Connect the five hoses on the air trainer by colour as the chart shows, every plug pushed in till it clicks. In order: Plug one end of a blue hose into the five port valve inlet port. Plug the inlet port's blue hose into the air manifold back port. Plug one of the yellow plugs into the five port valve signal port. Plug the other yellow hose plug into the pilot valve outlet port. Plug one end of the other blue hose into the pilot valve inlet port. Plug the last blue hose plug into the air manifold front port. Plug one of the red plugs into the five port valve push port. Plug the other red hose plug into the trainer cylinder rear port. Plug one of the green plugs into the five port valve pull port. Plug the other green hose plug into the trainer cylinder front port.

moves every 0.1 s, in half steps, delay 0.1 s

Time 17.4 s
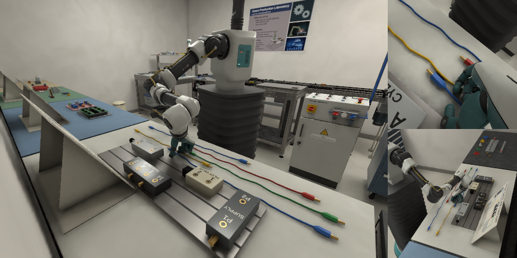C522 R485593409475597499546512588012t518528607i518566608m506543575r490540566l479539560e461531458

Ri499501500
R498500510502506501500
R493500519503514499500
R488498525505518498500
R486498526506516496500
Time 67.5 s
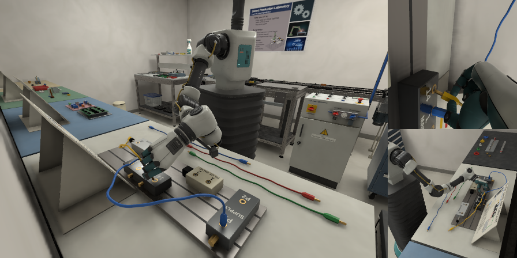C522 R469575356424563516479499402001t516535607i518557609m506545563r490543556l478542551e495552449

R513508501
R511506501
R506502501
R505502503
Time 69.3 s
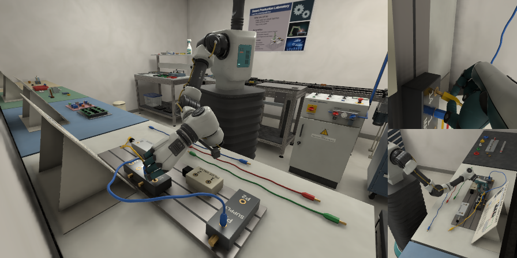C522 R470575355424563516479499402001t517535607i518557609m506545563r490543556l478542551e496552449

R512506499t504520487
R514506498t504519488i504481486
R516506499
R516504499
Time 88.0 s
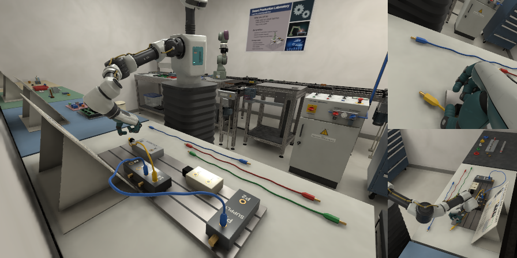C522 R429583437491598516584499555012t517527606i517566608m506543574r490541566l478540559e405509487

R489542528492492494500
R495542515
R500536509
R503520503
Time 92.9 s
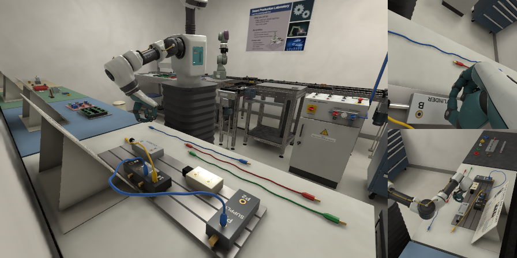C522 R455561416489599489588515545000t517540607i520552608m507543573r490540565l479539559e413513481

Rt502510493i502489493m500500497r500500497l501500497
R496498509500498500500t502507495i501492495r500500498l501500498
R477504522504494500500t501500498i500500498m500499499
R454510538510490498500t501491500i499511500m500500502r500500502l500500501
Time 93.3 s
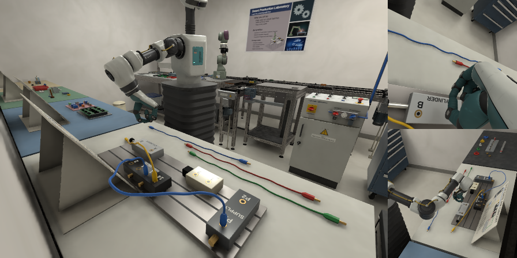C522 R454561417489599489588515546000t517540606i519550607m507543571r490540563l479539558e411510482

R438516549512488497500t500487501i498517501l500500502
R431522554513486495500t500488501m500501503r500500502
R430530556515484496500t500494500
R432536552515484496500i500501500
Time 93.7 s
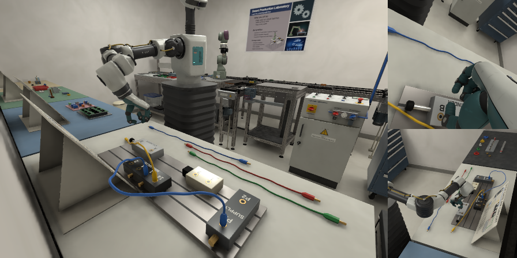C522 R442566426492600496583509554012t517528606i518566608m507544574r490540566l479539559e404490483

R437544550517482497500
R441548546514482498500
R456546537512486497500t500501500
R470536526509490500500
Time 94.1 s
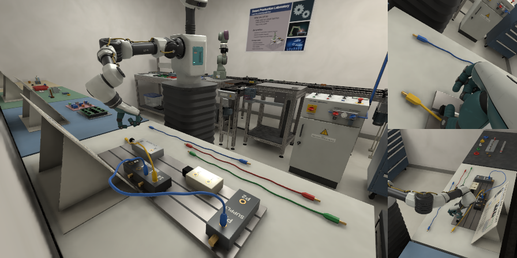C522 R430575435494600505576501564013t518527606i518567608m507544575r490540566l479539560e404496485

R488520516506494501500
hold
hold
hold
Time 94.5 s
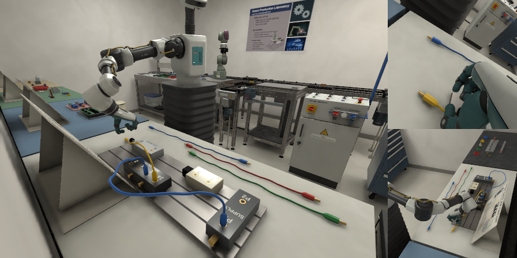C522 R427580437494599509574498567012t518528606i518567608m507544575r490540566l479539560e404502486

hold
R493512510497502497500
R486528516495502496500
R481538518494502495500
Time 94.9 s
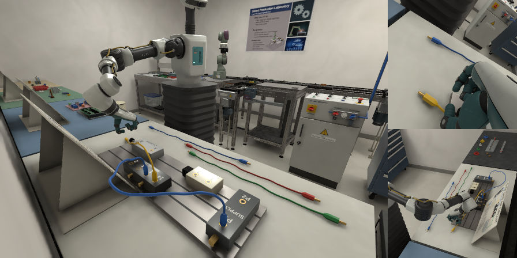C522 R426582438495600508575498566012t518528606i518567608m507544575r490540566l479539560e403501487

R484538517492502494500
R490536513
R496528509496502498500
R497516501
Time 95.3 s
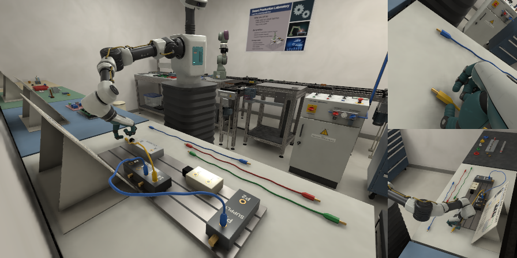C522 R423590440499600504575498566012t518528606i518567608m507544575r490540566l479539560e402504489

R489502495
R482496487502502501500
R475496482503504503500
R472498479509508509500
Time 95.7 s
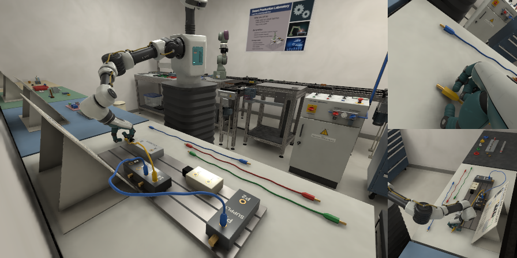C522 R420591438499600504576498565012t518528606i518567608m507544575r490540566l479539560e405511489

R471500478516510514500
R480504482519516515500
R490506489521520516500
R497502497516516514500
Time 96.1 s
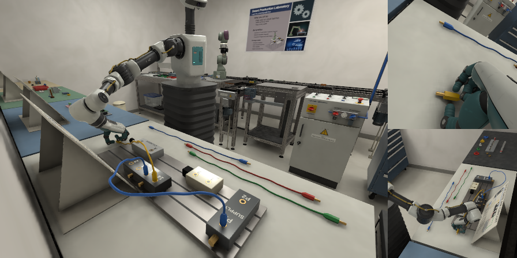C522 R414592434492598515582498557012t518528606i518567608m507544575r490540566l479539560e418523482

hold
R502494505
hold
R504494506500500500500
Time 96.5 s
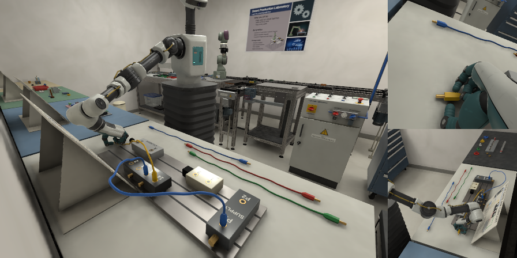C522 R414593433489597521585498553012t518528606i518567608m507544575r490540566l479539560e422524480

R504496506
hold
hold
hold
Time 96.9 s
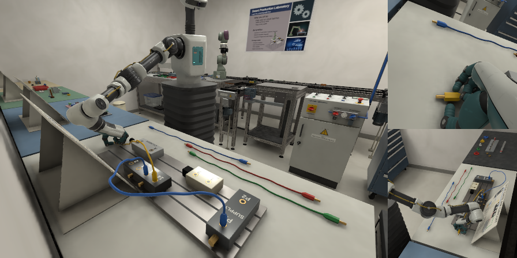C522 R414593433489597521585498553012t518528606i518567608m507544575r490540566l479539560e423524479

hold
R503492508
R502492510
hold
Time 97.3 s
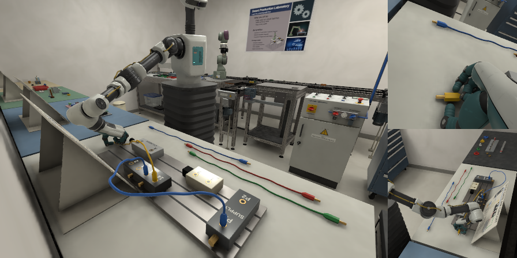C522 R414593434489597521585498553012t518528606i518567608m507544575r490540566l479539560e422524480

hold
hold
R506496505496492498500
R509496504494484495500
R511496505492480494500
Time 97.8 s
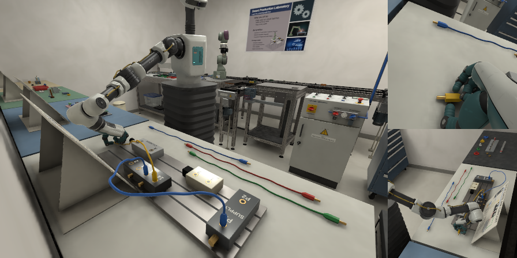C522 R414593434489597520583498556012t518528606i518567608m507544575r490540566l479539560e421524481

R509496504492482494500
R506496505
R505496504498496499500
hold
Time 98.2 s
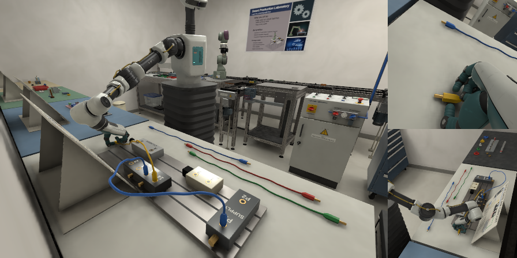C522 R415593434490598515577498564012t518528606i518567608m507544575r490540566l479539560e419524482

hold
hold
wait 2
R503494503
hold
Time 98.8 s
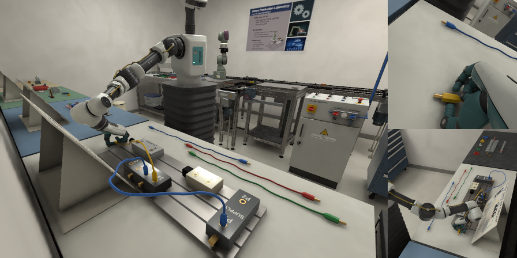C522 R415593433490598515577498564012t518528606i518567608m507544575r490540566l479539560e420524482

R503496503
hold
hold
hold
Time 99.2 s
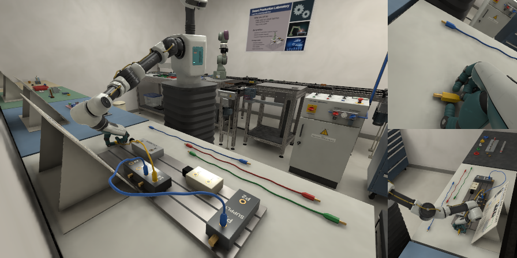C522 R415593433490598515577498564012t518528606i518567608m507544575r490540566l479539560e420525482

Rt500504500i500495500
hold
Rt500504500i500495500
Ri501495500
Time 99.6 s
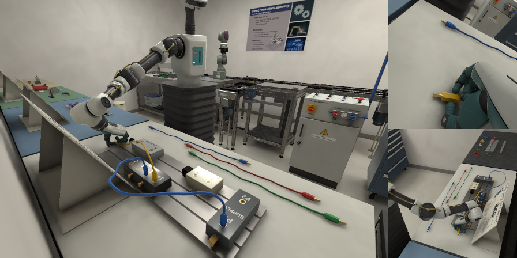C522 R415593433490598515577498564006t518532606i518562608m507544575r490540566l479539560e420525482

Ri501495500
Rt500502500i501495500
Rt500500499i500498499m500500499
Rt500503498i500497497m500500497r500501498l500500498
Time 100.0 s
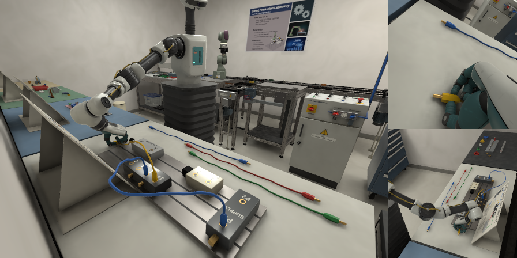C522 R415593433490598515577498564004t517532607i519558609m507544574r490540566l479539560e420525482

Rt501506496i501494495r500500497
Ri501495497m500500497r500500497l501500497
Rt501507497i501493497m500500497r500500497
Ri501493498m500500497r500500497l501501497
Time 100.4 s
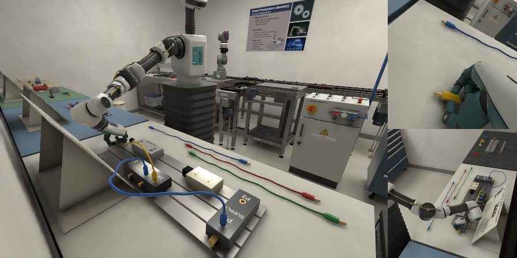C522 R415593433490598515577498564002t518534605i519557607m507544570r490540562l479539557e420525482

Rm500500497r500500497
Rm500500497r500500497l500500498
Rm500500497r500501497l500500498
hold
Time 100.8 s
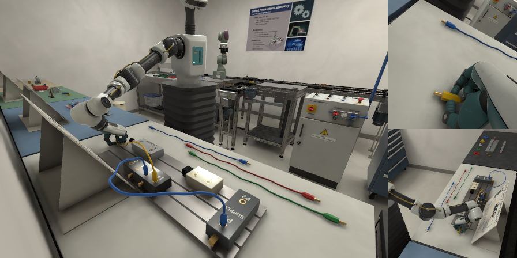C522 R415593433490598515577498564002t518534606i518557608m507544566r490540559l479540554e420525482

R500476504t501514493i503486492m500501498l500501499
R500448504t502522486i505479485r500502499
R512428488490504502500t503525484i506478483m500500498l500501499
R534424465481508502500t503526483i505477483r500501499l500501499
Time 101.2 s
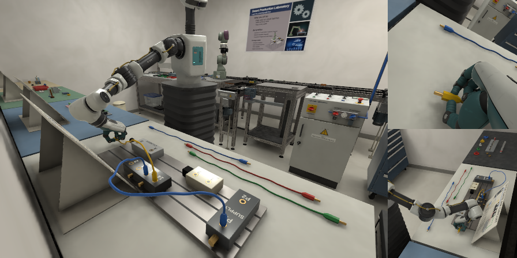C522 R415586432490599513577500564000t518535605i519556607m507545564r490542557l478541552e414519484

R554430445472510503500m500500499r499501499l500501499
R569438432468512503500
R574444431467514500500i505476482
R577444432466516498500
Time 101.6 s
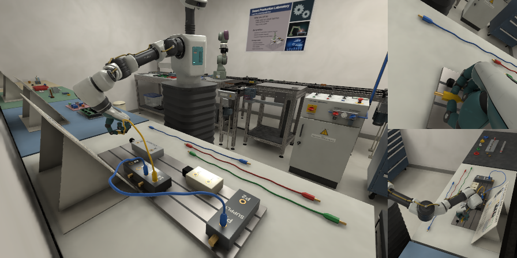C522 R427574419488599494582514556000t517536606i519556608m507545563r489543556l478542551e410512483

R581446434465518495500
R584454437466520493500
R589468442466522493500
R590482443466524493500
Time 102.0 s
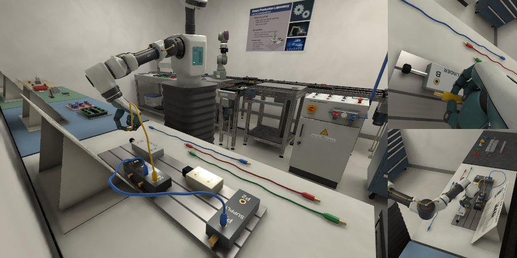C522 R443565404488596473589522540000t517536606i519556608m507545563r489543556l478542551e411511482

R592498443468526494500
R593508446470528493500
R598514450472530494500
R600518456473530492500
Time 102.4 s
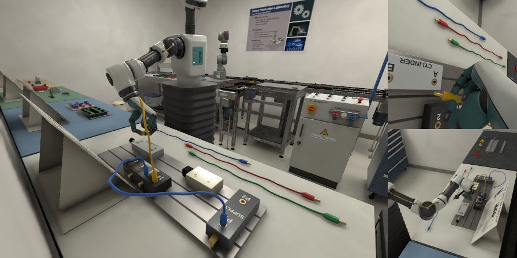C522 R461566393485589457595524518000t517536606i519556608m507545563r489543556l478542551e421524481

R603518464475530493500
R604516471477530494500
R608508477477530494500
R606502481477530492500
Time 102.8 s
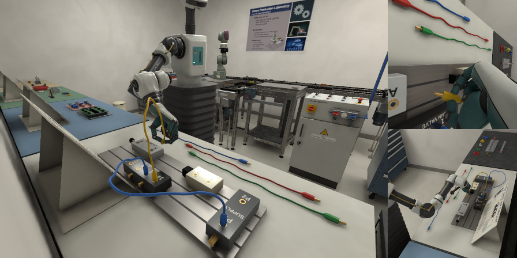C522 R481569385480582447598520494000t517536606i519556608m507545563r489543556l478542551e440540482

R606492481478530490500
R603486477478532490500
R599480466478532490500
R592478454478532490500
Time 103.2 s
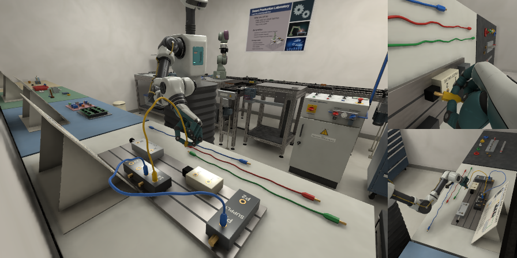C522 R501566379474576441595510471000t517536606i519556608m507545563r489543556l478542551e463547484

R566486438481530489500
R528500425484526492500
R490514427491520496500
R468518441495514497500
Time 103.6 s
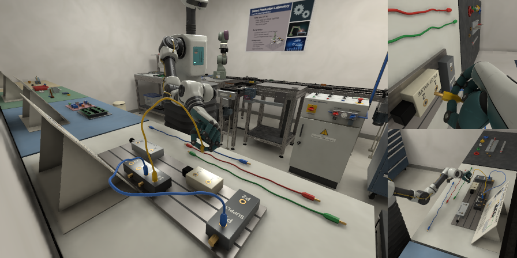C522 R508566365467572439589501454000t517536606i519556608m507545563r489543556l478542551e479541479

R468514465498510499500
R482506487t505525482m500500499
hold
hold
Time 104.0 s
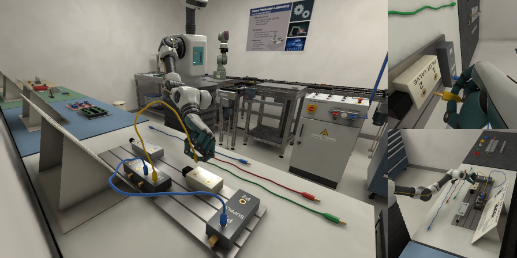C522 R503568360465572440586500450000t518536606i519556608m507545562r489543556l478542551e479537476

hold
hold
R499498502
R499498502
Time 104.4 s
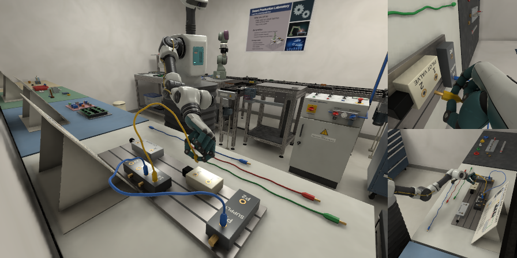C522 R504568360465572440587500450000t518536606i519556608m507545562r489543556l478542551e479537476

hold
hold
R497498501
R493506486
R487516472
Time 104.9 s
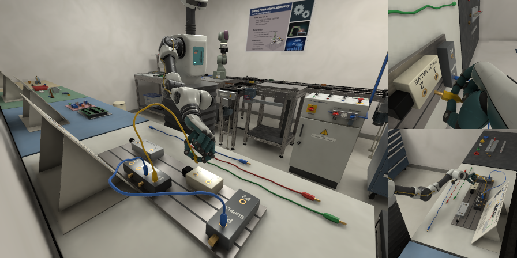C522 R503569359465572440587500450000t518536606i519556608m507545562r489543556l478542551e479536475

R486522474
R490524484
R495518496499498497500
R499508502
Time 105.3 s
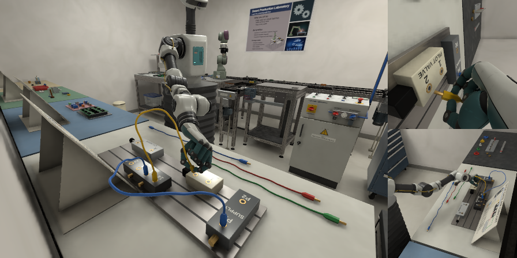C522 R501575354465572440587500450000t518536606i519556608m507545562r489543556l478542551e482530471

R500502504
hold
R502498505
R500498504
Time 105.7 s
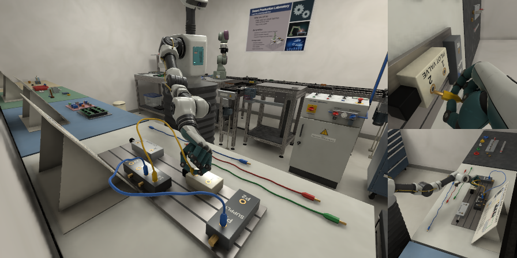C522 R501576354466572439587499451000t518536606i519556608m507545562r489543556l478542551e482530471

hold
hold
hold
hold
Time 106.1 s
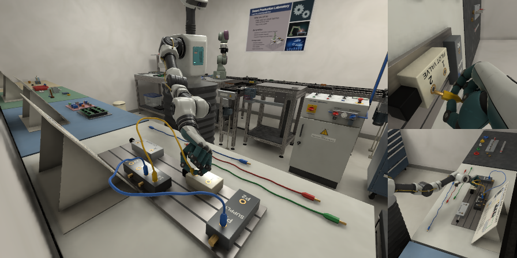C522 R501576354466572439587499451000t518536606i519556608m507545562r489543556l478542551e482530471

hold
R499494506
hold
hold
hold
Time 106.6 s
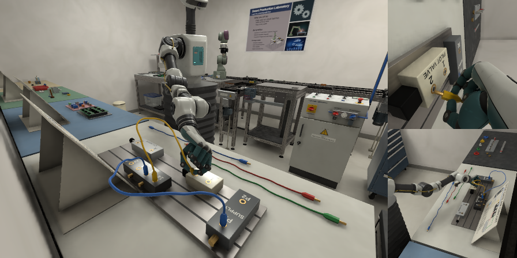C522 R501576354466572440587499450000t518536606i519556608m507545562r489543556l478542551e481531472

hold
R501498503
R501500503
R500502504
R500504504
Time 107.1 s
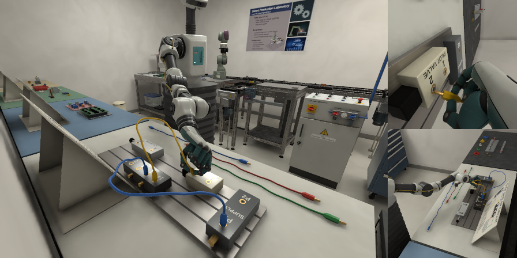C522 R501576354466572439587499451000t518536605i519556608m507545562r489543556l478542551e482530471

R500506504
hold
hold
hold
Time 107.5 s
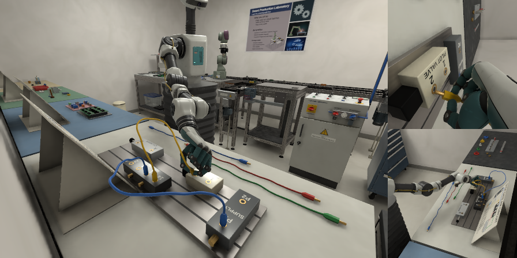C522 R501576354466572439587499451000t517536605i519557608m507545562r489543556l478542551e482529471

R501504507499500502500
R502506510498500504500
R504506511497500503500
R505508513497500503500
R505508513496500505500
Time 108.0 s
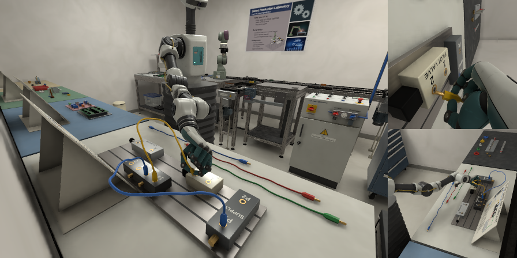C522 R501576354465570438587499450000t517536605i519557608m507545562r489543556l478542551e482531472

R504508515496500505500
R503506512t505524484
R501502512497500501500
R502502510
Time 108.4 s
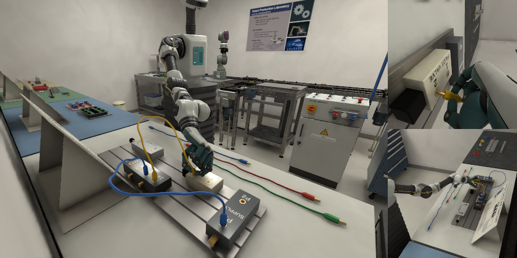C522 R502577355464568436587500450000t517537605i519557608m507545562r489543556l478542551e482534474

R502504510
hold
Ri506475480
hold
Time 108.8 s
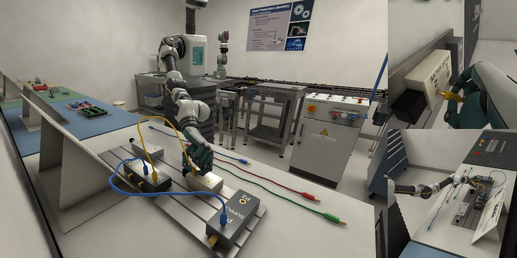C522 R502577356464568436587499450000t517537605i519557608m507545562r489543556l478542551e481535474

hold
hold
R503506508t506521488i506477483r500500499
R502506510499500502500t506519489i505479484
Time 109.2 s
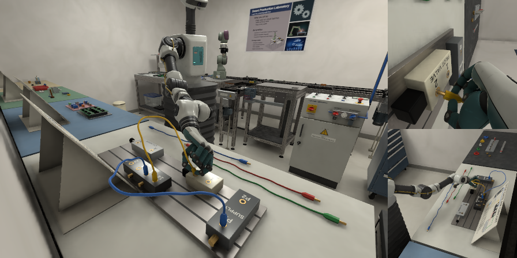C522 R502577356464568436587499450000t517537605i518557608m507545562r489543556l478542551e481535474

R503506512497500503500t506518490i505480485
R505506513497500503500t505517491i505481486
R506506516494500504500t504517492i504482487
R505506518494500504500t504516492i504482488
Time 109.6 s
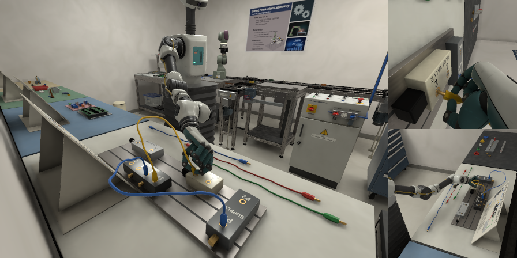C522 R502576356463565434587499450000t518536605i518556608m507545562r490543556l478542551e481537476

R504508520493500506500
R504508520493500506500i504483488
R504510520493500506500
R504508520493500506500
